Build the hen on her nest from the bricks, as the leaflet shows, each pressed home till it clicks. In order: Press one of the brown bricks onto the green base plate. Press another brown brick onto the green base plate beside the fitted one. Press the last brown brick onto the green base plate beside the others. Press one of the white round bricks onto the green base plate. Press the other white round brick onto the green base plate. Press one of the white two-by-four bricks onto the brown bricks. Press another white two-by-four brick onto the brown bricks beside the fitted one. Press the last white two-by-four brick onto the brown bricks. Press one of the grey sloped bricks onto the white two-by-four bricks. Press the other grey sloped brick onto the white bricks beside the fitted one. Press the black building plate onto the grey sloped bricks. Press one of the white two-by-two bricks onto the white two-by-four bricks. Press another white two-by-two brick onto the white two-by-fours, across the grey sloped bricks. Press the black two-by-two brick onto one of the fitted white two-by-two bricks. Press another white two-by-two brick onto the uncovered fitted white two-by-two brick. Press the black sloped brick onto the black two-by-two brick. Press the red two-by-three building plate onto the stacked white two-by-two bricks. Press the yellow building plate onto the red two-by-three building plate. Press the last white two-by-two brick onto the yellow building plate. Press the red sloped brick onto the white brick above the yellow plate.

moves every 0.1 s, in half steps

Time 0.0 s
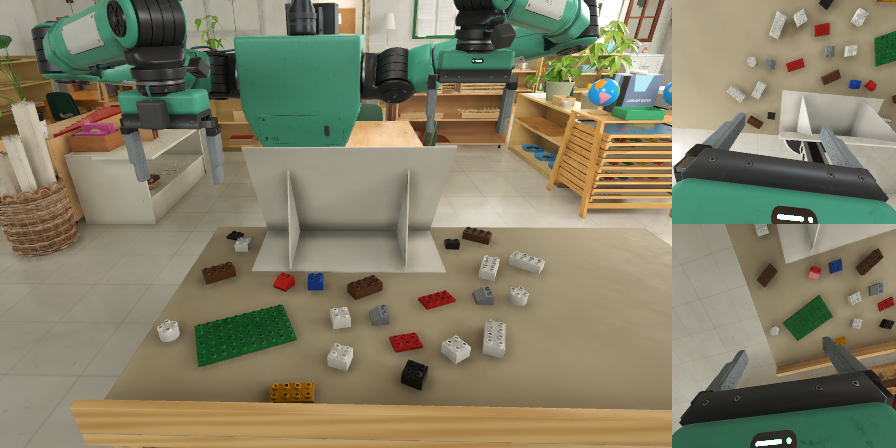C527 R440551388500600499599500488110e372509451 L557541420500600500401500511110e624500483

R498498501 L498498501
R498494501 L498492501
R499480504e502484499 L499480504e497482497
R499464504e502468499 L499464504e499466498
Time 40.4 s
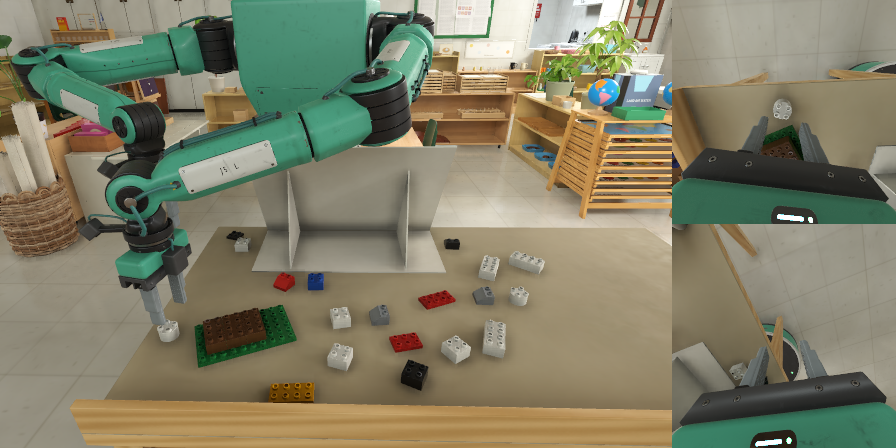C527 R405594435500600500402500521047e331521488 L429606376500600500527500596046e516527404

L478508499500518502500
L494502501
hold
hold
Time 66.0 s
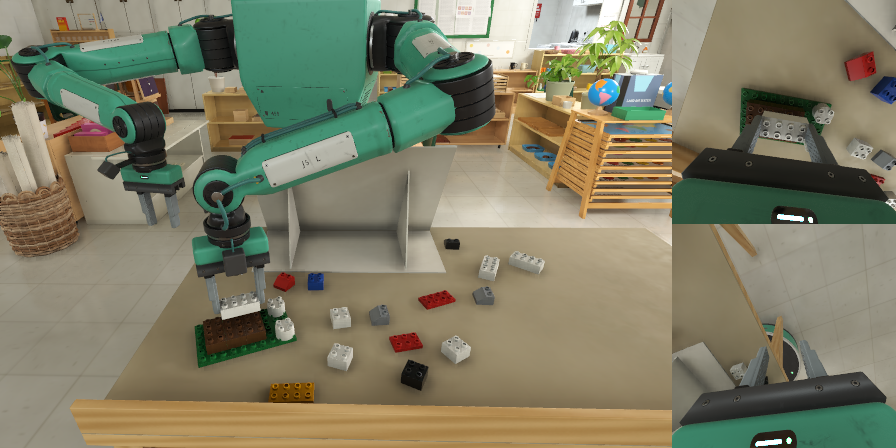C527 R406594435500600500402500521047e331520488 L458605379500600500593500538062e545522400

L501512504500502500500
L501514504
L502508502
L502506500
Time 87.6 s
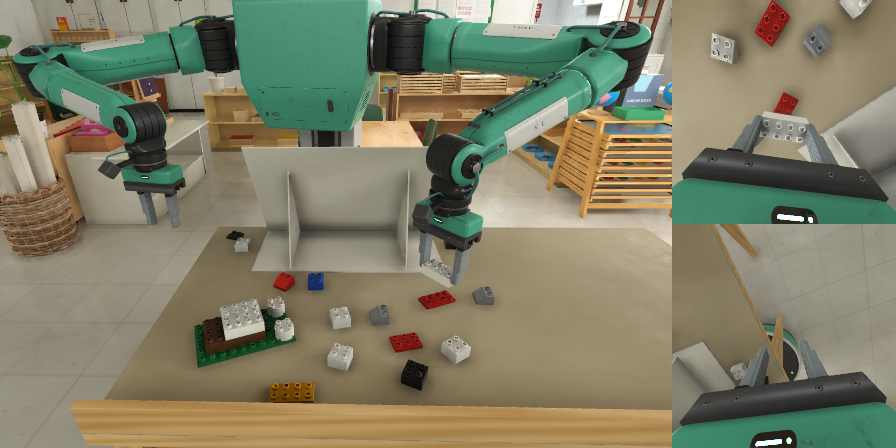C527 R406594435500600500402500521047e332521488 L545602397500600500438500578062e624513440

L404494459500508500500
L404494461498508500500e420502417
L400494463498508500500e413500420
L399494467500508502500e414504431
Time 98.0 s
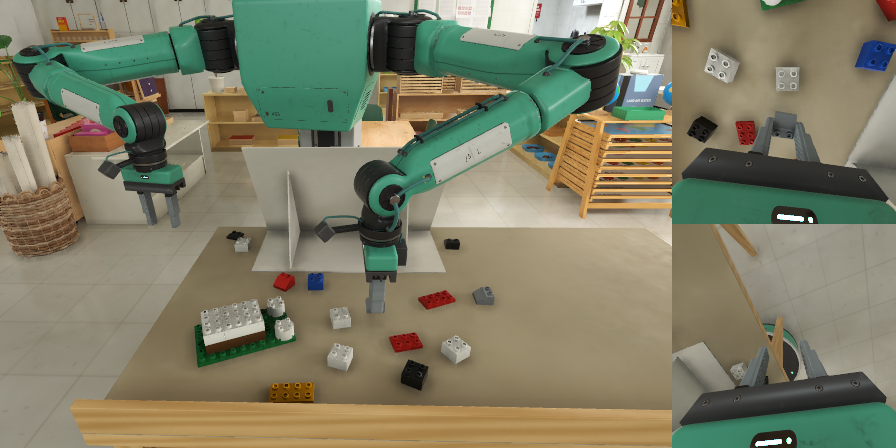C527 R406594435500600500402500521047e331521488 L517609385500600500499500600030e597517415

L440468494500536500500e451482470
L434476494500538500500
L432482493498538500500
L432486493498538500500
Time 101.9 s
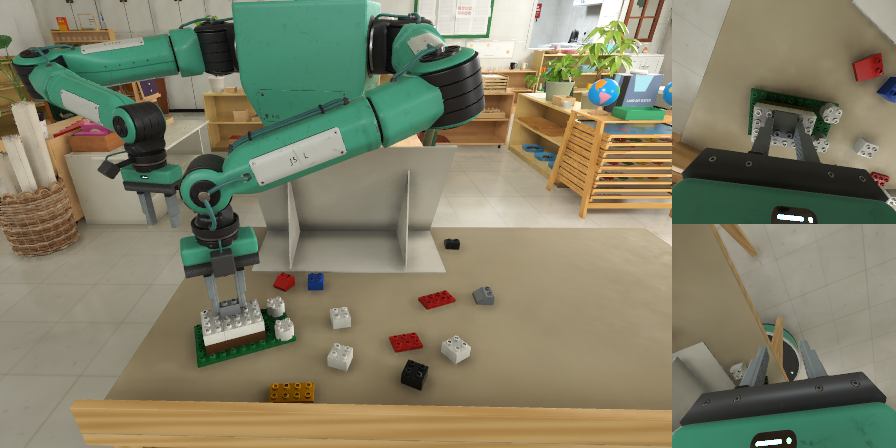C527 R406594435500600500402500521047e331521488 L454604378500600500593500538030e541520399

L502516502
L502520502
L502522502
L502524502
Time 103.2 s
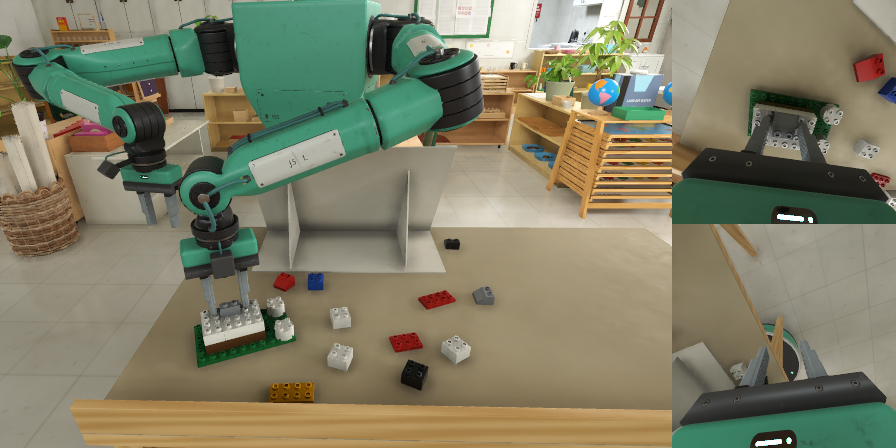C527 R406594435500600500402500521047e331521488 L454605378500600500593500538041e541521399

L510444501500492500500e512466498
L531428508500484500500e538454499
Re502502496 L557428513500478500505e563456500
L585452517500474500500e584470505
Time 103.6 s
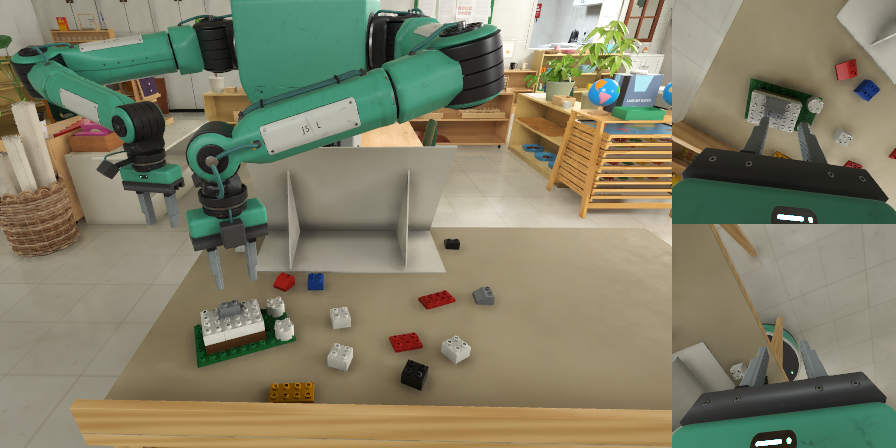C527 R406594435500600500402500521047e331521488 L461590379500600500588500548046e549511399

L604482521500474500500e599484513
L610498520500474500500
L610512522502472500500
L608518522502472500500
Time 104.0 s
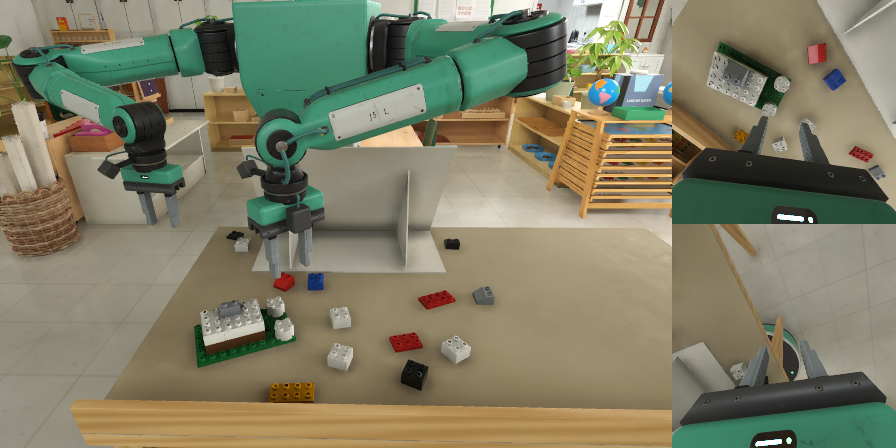C527 R406594435500600500402500521047e331521488 L484589383499600500576501565046e572510403

L608518522500474500500e592504534
L608516522500474498500e590502538
L606514522500474498500e587504543
L608516522502474500500e590506552
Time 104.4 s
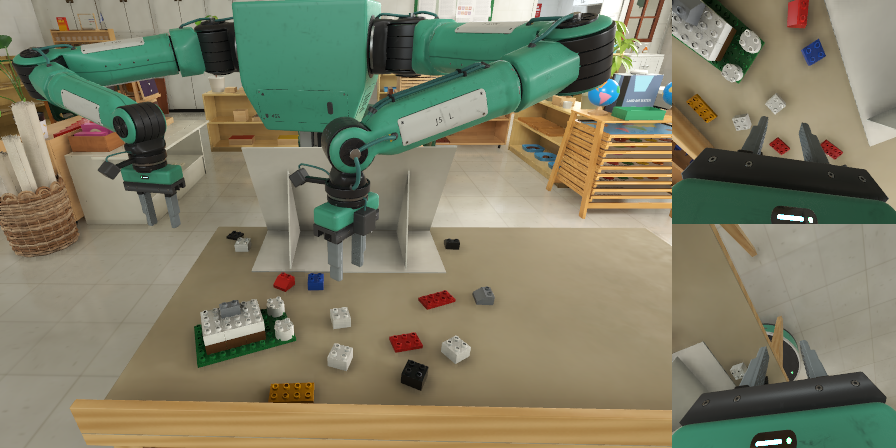C527 R406594435500600500402500521047e331521488 L507594388500600500561500579046e593510412

L606514520502474500500e587504558
L606516522500474500500e579504561
L608516522500474500500
L606516522500474500500
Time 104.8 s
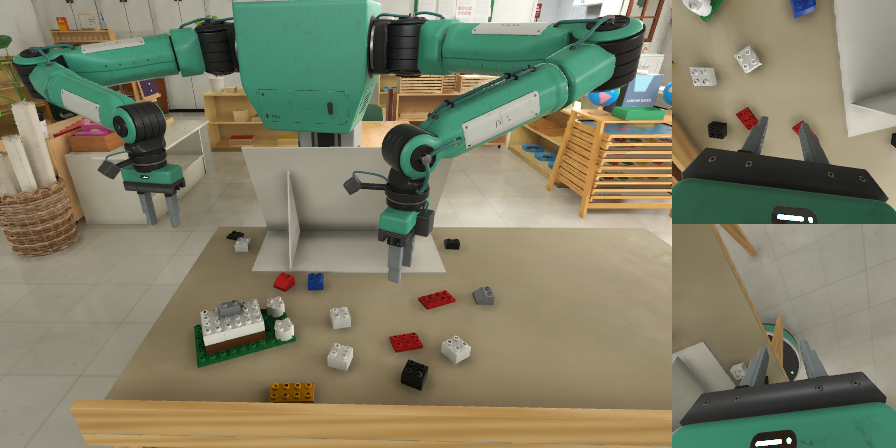C527 R406594435500600500402500521047e331521488 L531597392499600500545500589046e612511427

L606516522500474498500
L606516520500474498500
L604516521500474500500
L600518521500474500500
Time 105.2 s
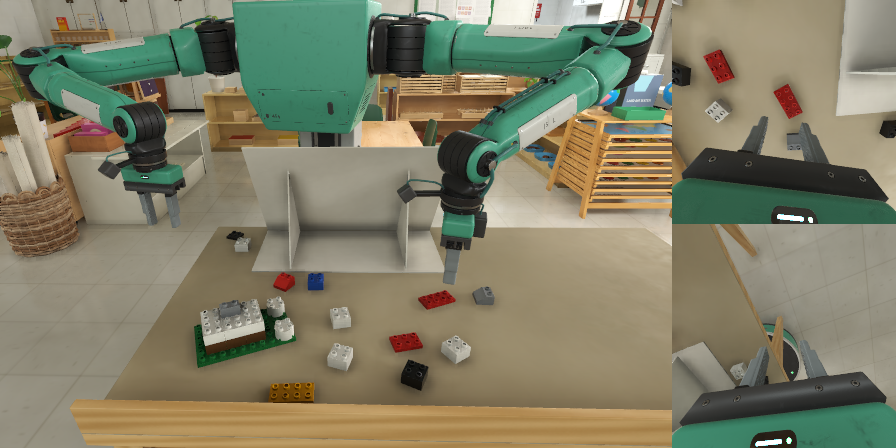C527 R406594435500600500402500521047e331521488 L551601396499600500528500596046e627513445

L592518518500474498500
L571520513500474498500
L549520510500478500500
L525512507500486500500
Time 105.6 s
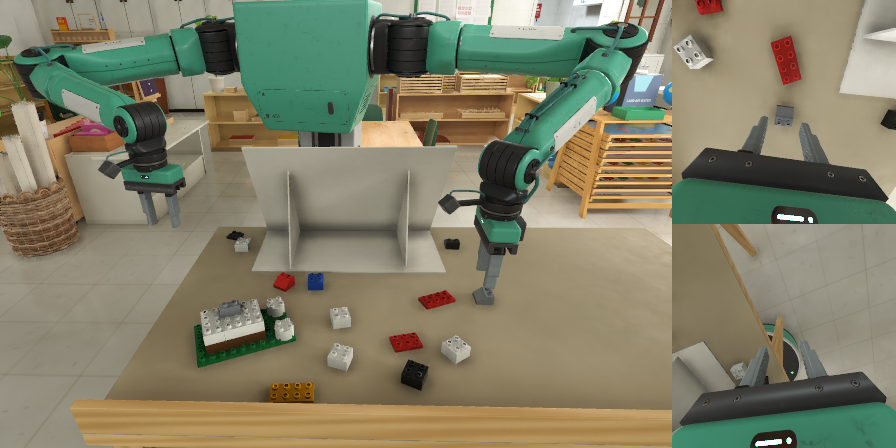C527 R406594435500600500402500521047e331521488 L570605399500600500509500600046e634514457

hold
hold
hold
hold
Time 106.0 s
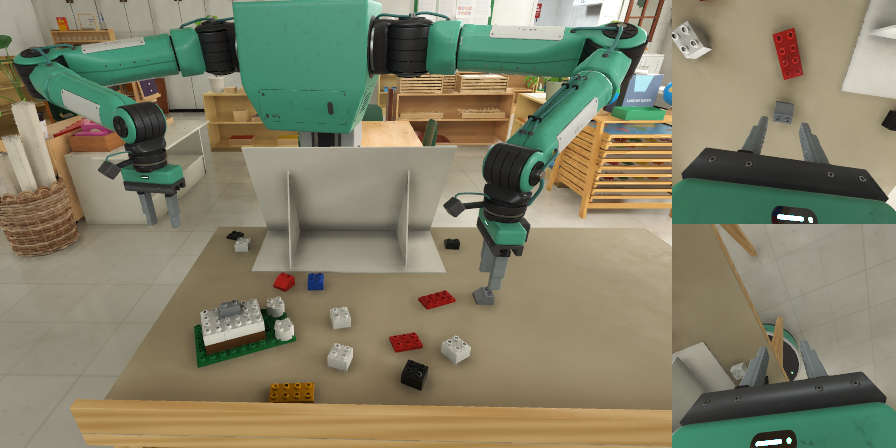C527 R406594435500600500402500521047e331521488 L572606400500600500505500600046e634514458

hold
L496496501
hold
hold
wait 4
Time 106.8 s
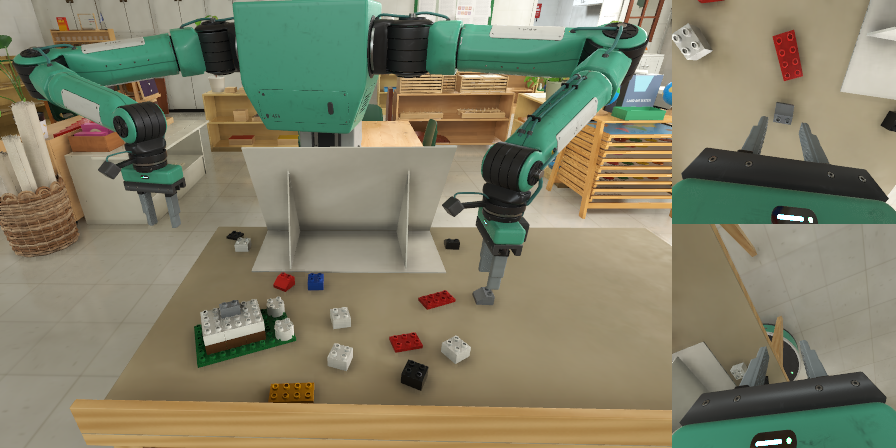C527 R406594435500600500402500521047e331521488 L571606399500600500505500600046e634514458

L498516502
L496532501
L498536500
L498530502
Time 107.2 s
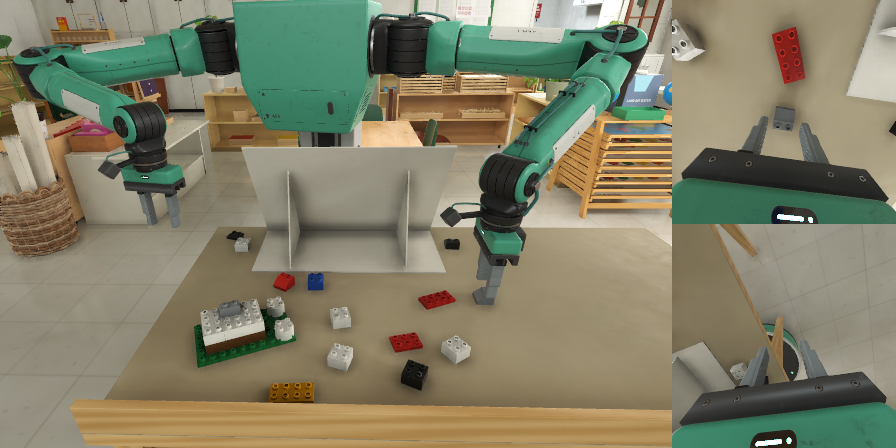C527 R406594435500600500402500521047e331521488 L571612399500600500505500600046e633515455

L498522504e492500483
L500514502
L500506500
hold
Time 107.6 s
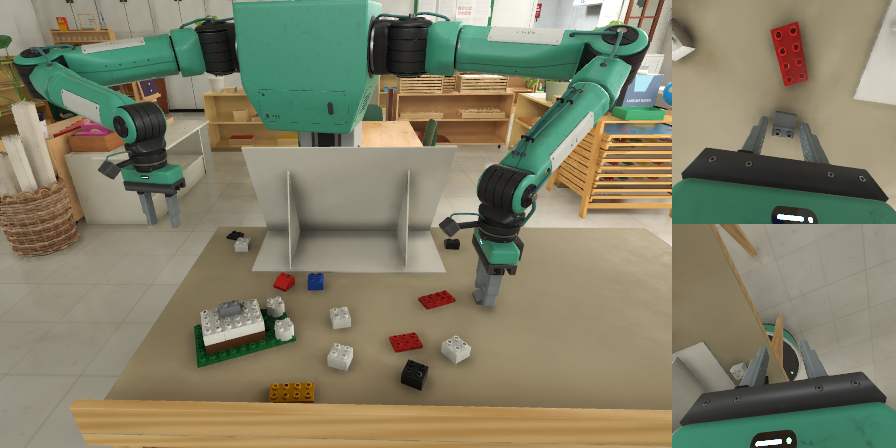C527 R406594435500600500402500521047e331522488 L571616399500600500505500600046e632515453

hold
L500496502500500500471
hold
hold
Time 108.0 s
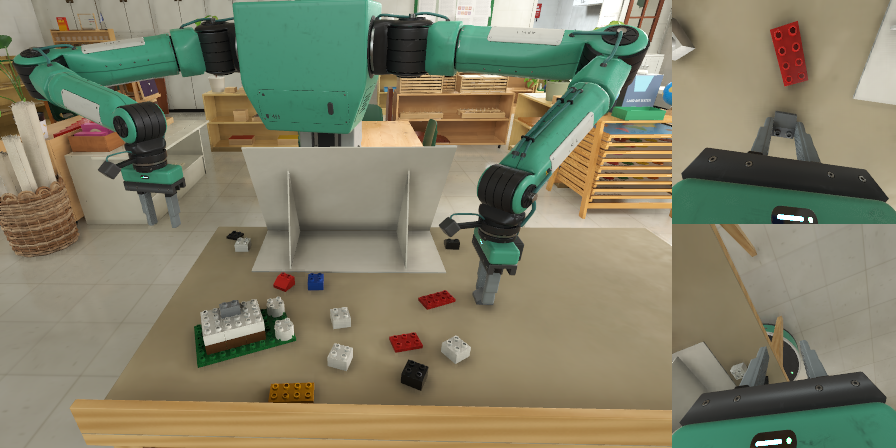C527 R406594435500600500402500521047e331522488 L571616399500600500505500600031e632515453

hold
hold
hold
L486478498500494500500
L470460494500486500500
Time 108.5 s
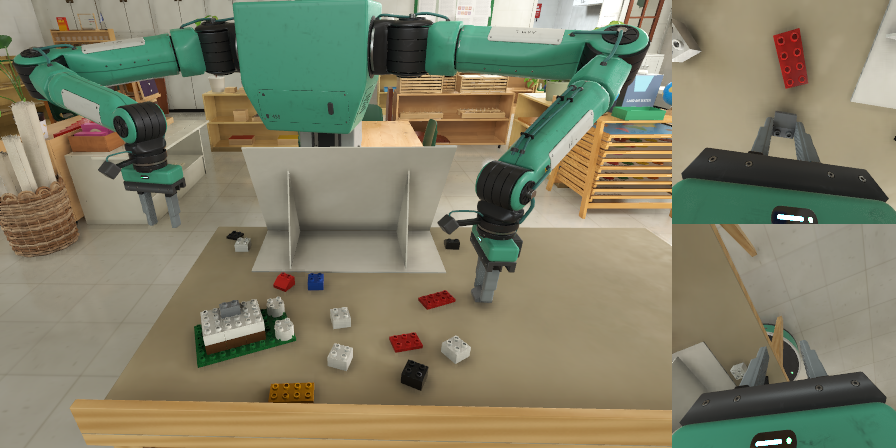C527 R406594435500600500402500521047e331522488 L569613399500600500502500600030e632515453

L449462489500476500500
L433472485500466500500
L427480485500462500500
L427486485500464500500e460496438
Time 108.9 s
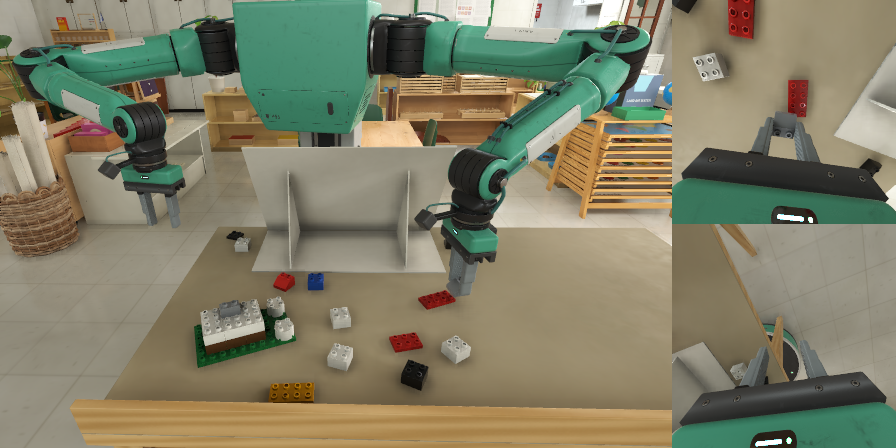C527 R406594435500600500402500521047e331522488 L555608395500600500477500597030e627515445

L425488484500462500500
L426486482500462500500
L426486482500464500500
L425488484500464500500
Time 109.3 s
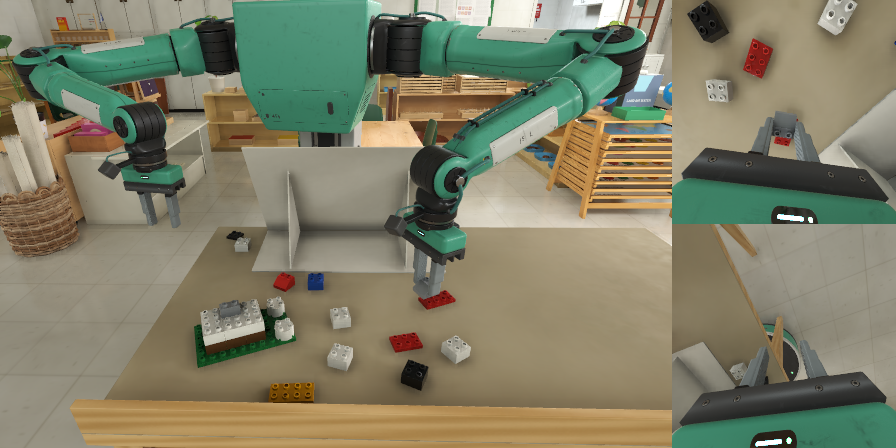C527 R406594435500600500402500521047e331521488 L538605391500600500451500587030e617515432

L425488484500462502500
L426488482500462502500
L428488483500462500500e442500450
L428488483500462500500e434498449
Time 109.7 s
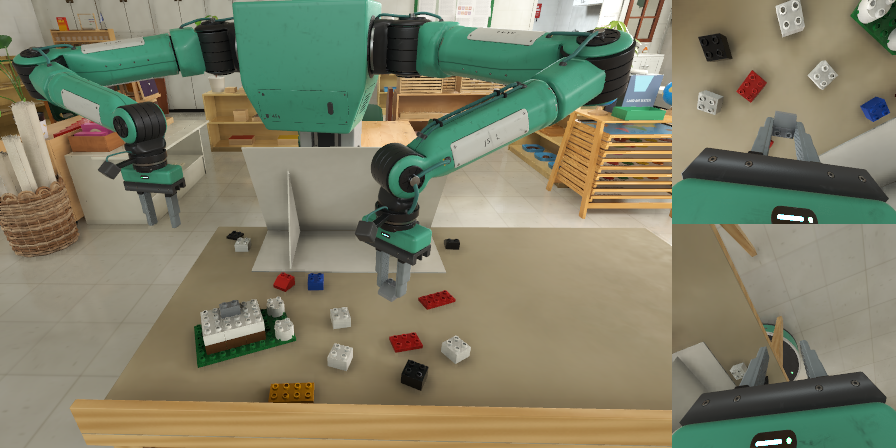C527 R406594435500600500402500521047e331521488 L522603387500600500428500569030e605516421

L428486483500464500500
L426486482500464500500
L426488482500462500500
L428490483498462500500
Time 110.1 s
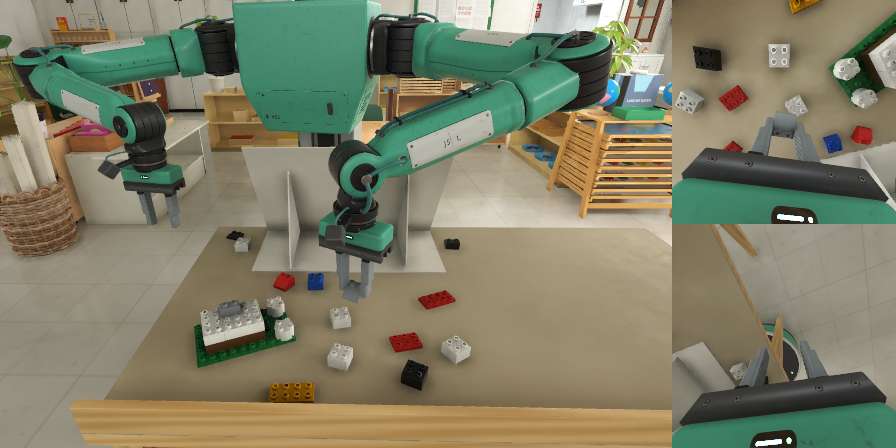C527 R406594435500600500402500521047e331522488 L505600383500600500411500546030e591516412

L428488483498462502500
L427488485500464502500e429498469
L425486484500464500500e425500470
L426486482500462500500e427504474
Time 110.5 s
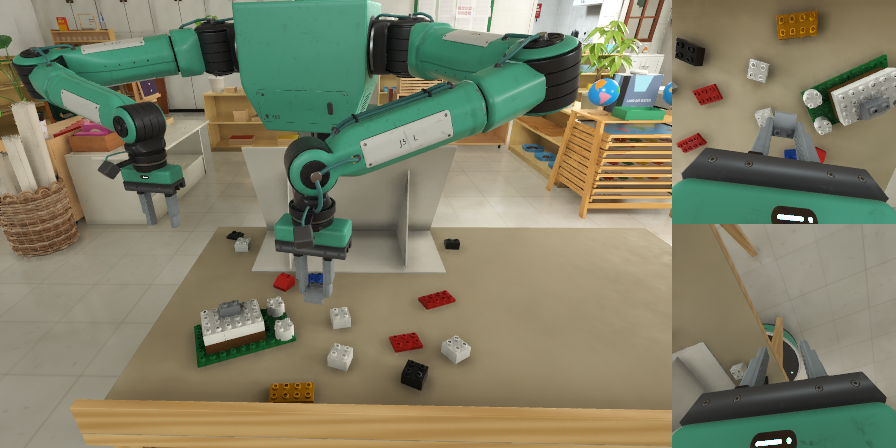C527 R406594435500600500402500521047e331522488 L489598379500600500402500520030e577517405

L428488483500462500500
L428488483498464502500
L426488482498462502500
L428490483500464500500
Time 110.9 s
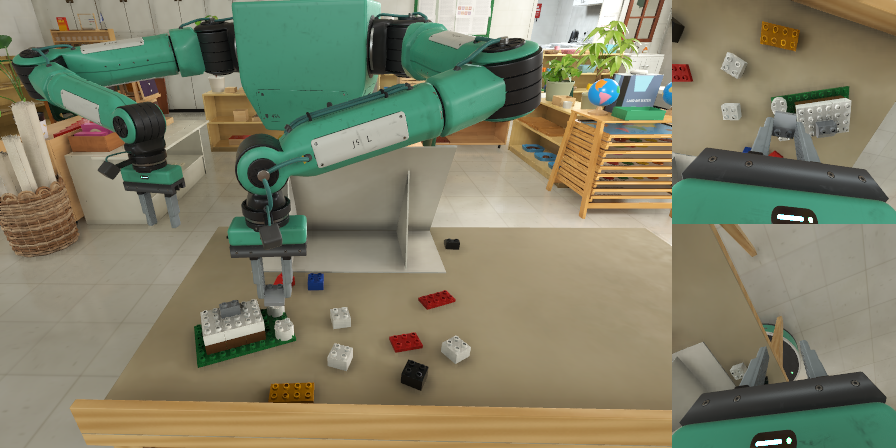C527 R406594435500600500402500521047e331521488 L473596375500600500400500491030e562518401

L426490482500464500500e423504490
L430494483498464500500e422500492
L443504487498468502500
L461512491500476502500
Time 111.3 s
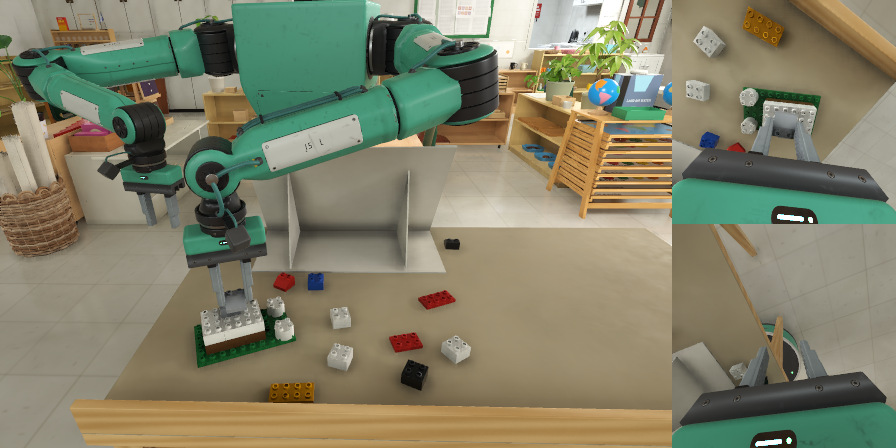C527 R405594435500600500402500521047e331522488 L458596371500600500406500466030e546519399

L480508495500486502500
hold
L502500500
hold
hold
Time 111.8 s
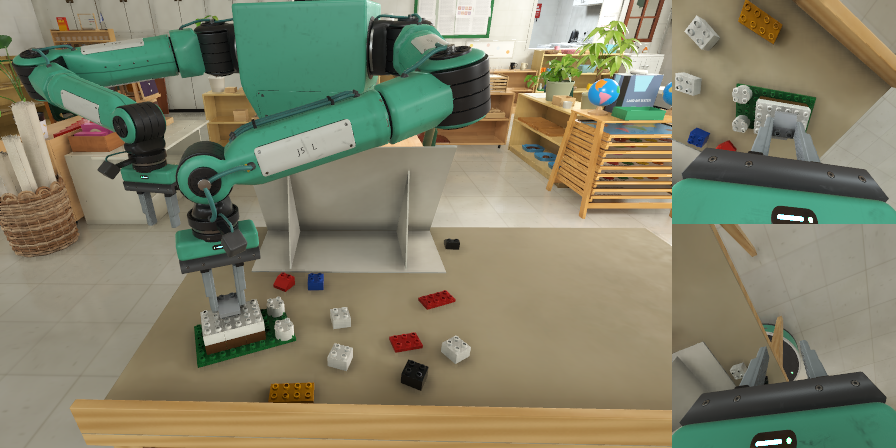C527 R406594435500600500402500521047e331522488 L457597370500600500407500463030e543520399

hold
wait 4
L506498503
hold
L504498501
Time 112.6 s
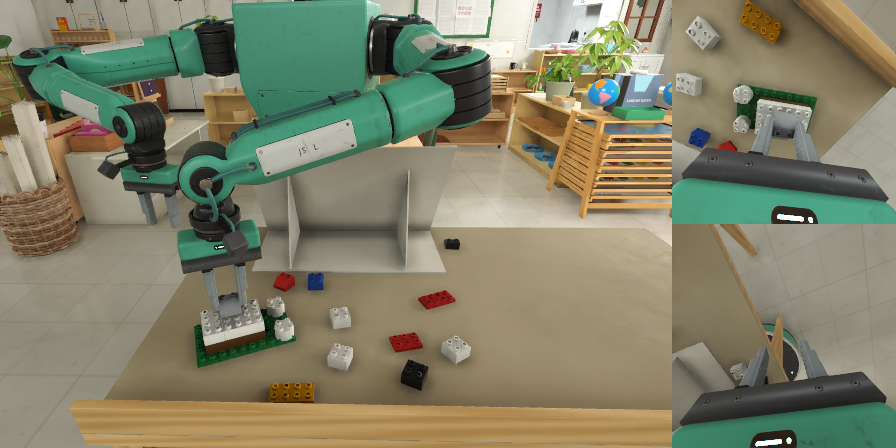C527 R406594435500600500402500521047e331522488 L457597371500600500407500463030e544520399

hold
hold
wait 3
L502504502
L502512502500500498500
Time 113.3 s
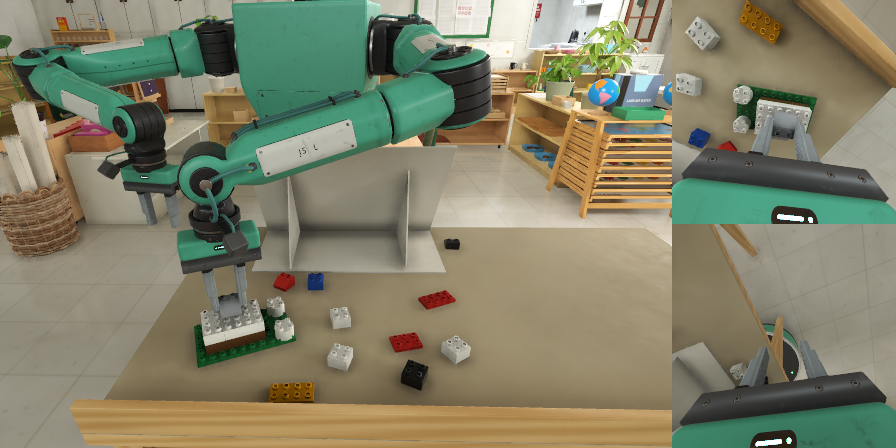C527 R406594435500600500402500521047e331522488 L457598371500600500407500463030e544520399

L502518502
L501520504
L501516504
L501510504
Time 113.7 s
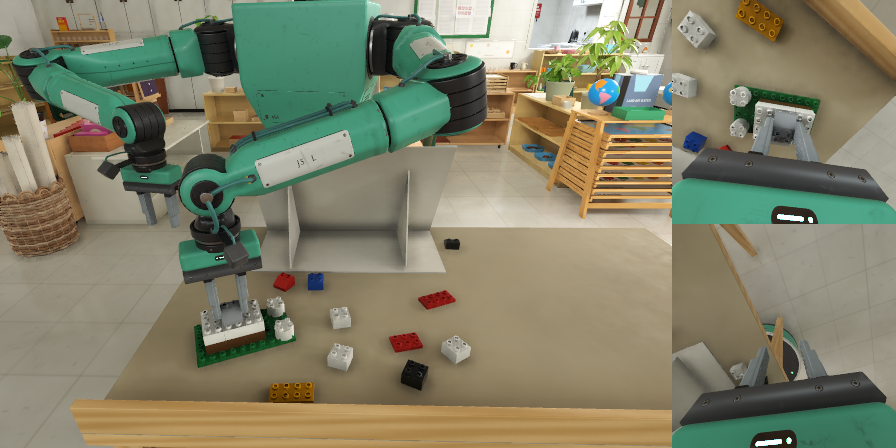C527 R406594435500600500402500521047e331522488 L457602371501600500407501463030e543523400

L501506504
L502506502
L502506502
L502506502
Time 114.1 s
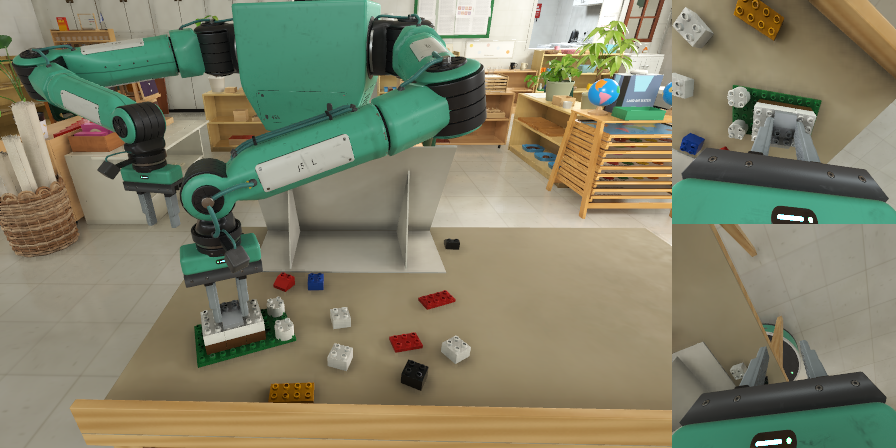C527 R406594435500600500402500521047e331522488 L457603371501600500407500463030e543524400

L502510502
L502516502
L502522502
L502522502
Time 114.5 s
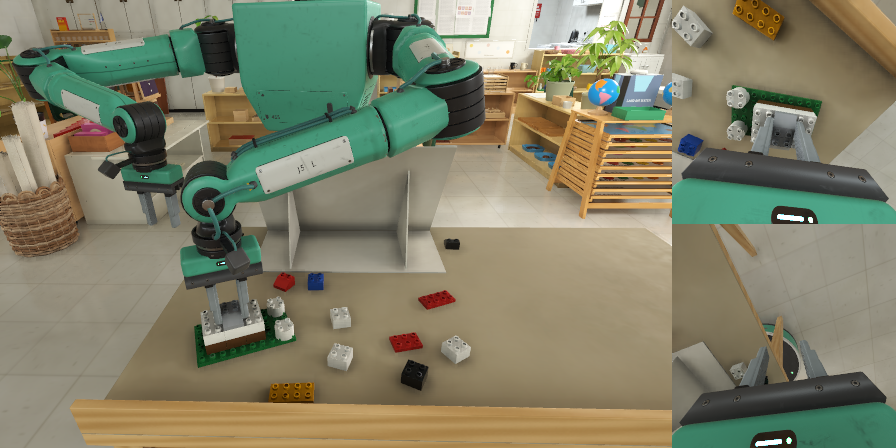C527 R406594435500600500402500521047e331522488 L457604371501600500407500463030e542524400

L502524502
hold
hold
L502512502
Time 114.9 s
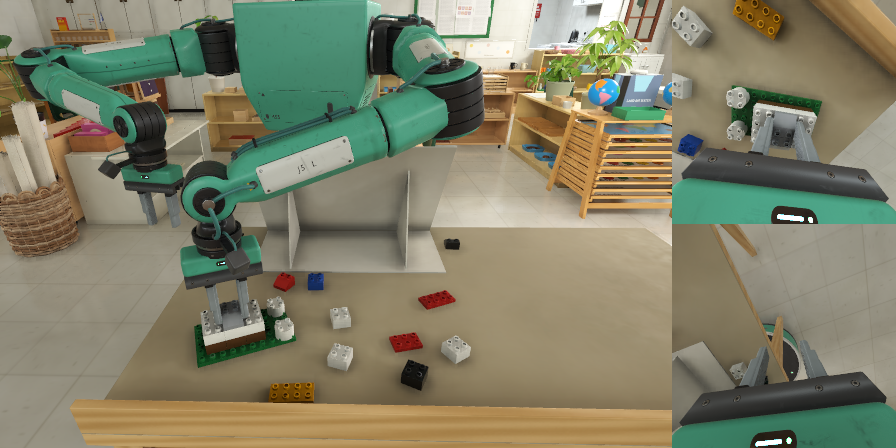C527 R406594435500600500402500521047e331522488 L457604371501600500407500463030e542525400

L502502502500500500511e498494500
L502500502
L502498502
hold
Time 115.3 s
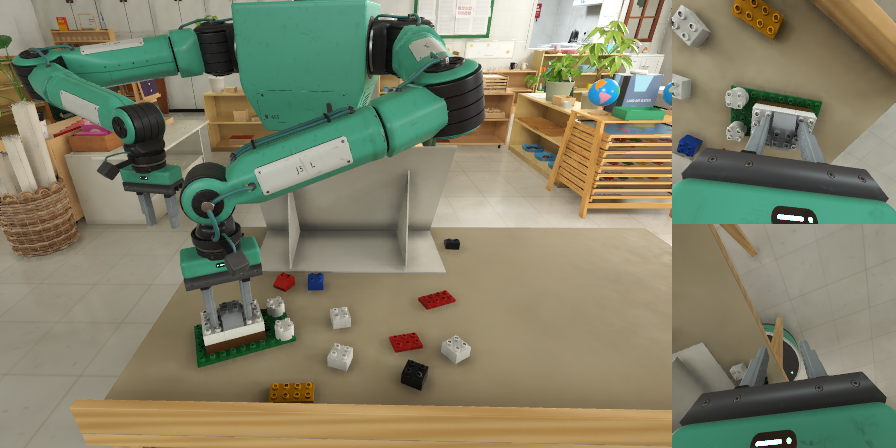C527 R406594435500600500402500521047e331522488 L457605371501600500407501463041e542524400

L504490502
L506472501
R505500505 L512452500
R520506519500504500500 L540446499
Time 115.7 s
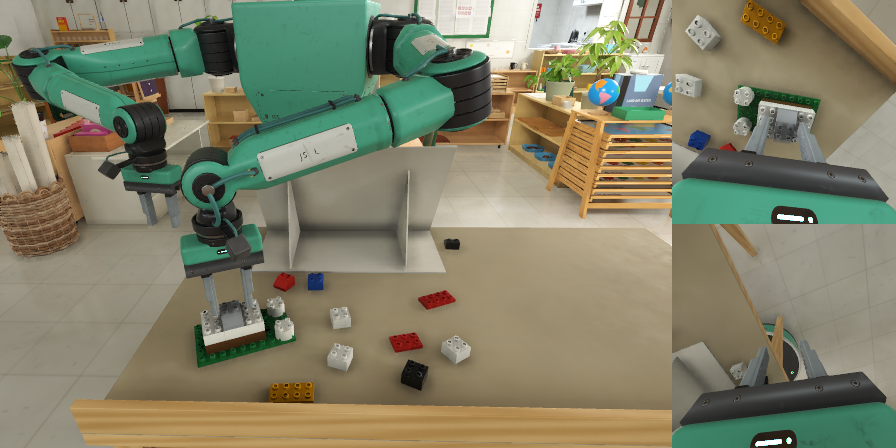C527 R406594436500600500402500522047e331522488 L459598371501600500407500463041e544521399

R536512537500506500500 L569452497500500500505
R552518553500508500500 L591470496e580482506
R560524564500510502500 L599482495e583486511
R565526571500508502500 L601492495e589490517
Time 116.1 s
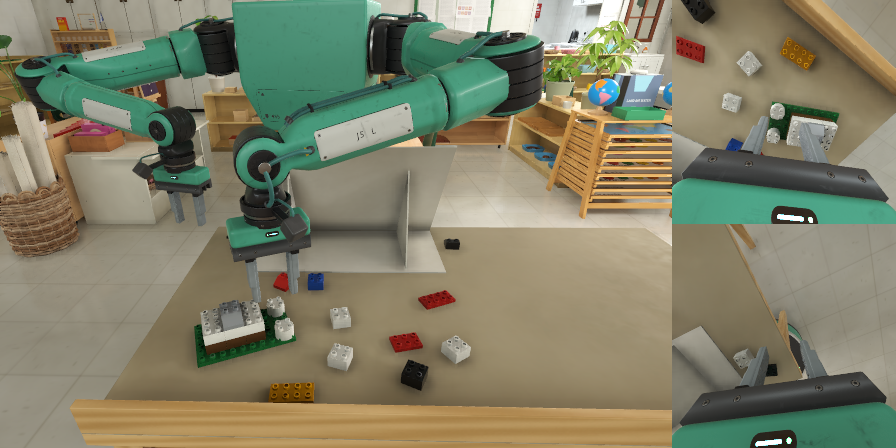C527 R416598446500600500404500527047e334526485 L476592370500600499407500463046e562516401

R565526571500508500500 L599498495e584496521
R564526569500508498500 L601500495e584494525
R559524562500508500500 L601498495502500500500e581498529
R546518550500508500500 L600496493e579496532
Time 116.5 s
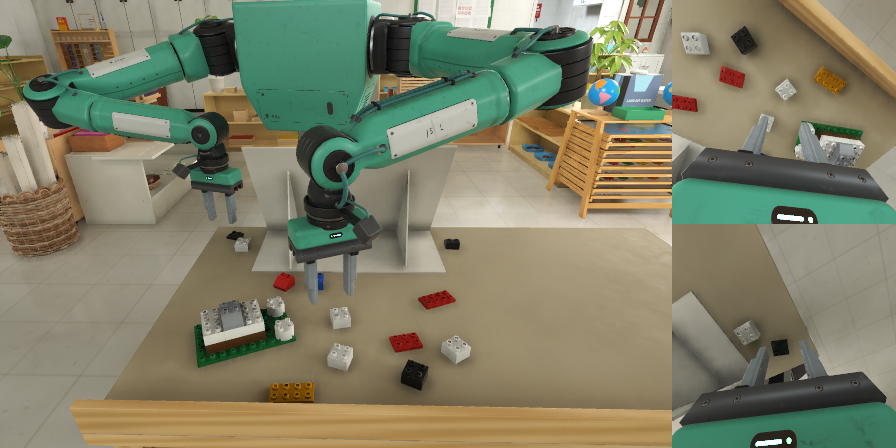C527 R431605461500600500406500534047e340535478 L501592368500600500407500463046e581515406

R535514539500508500500 L602498493e572494533
R519508523 L601498495e572496537
R505500507500502500500 L597498496e568496539
L596502494
